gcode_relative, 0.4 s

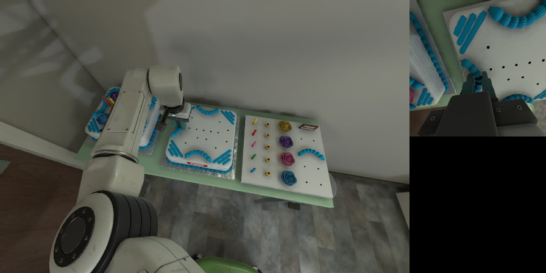R 778 353 75, 0 0 -100, -1 -100 0, 20. Base. Head 10 64. Camera 503 206 579, 43 8 -90, 17 -99 0

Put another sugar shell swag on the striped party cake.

G91 G1 X0.1 Y0.0 Z-10.4 A0.0 B0.0 C0.0 S18.6
